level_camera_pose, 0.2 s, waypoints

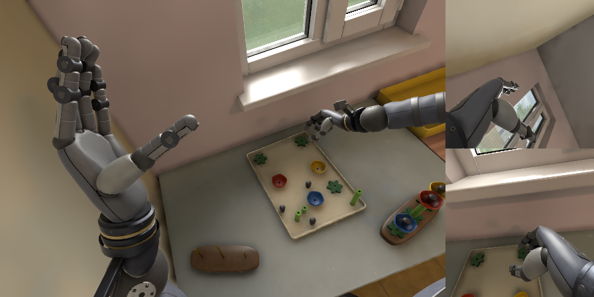R 191 693 573, -66 75 -5, 1 8 100, 26, tips 15 18 124, 15 75 125, 7 43 74, -10 41 66, -21 39 60. L -106 130 179, 66 -60 45, 75 55 -38, 96, tips 15 12 123, 21 -106 124, 4 -106 125, -13 -107 122, -28 -104 102. Camera 811, -13 78 61, 99 17 0
R548673393434575495501508600026t500500500i500500500m500500500r500500500l500500500 L474532295566440545575555462096t500500500i500500500m500500500r500500500l500500500

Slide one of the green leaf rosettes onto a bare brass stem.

R549681399445583502510505599027m500501500l500499500
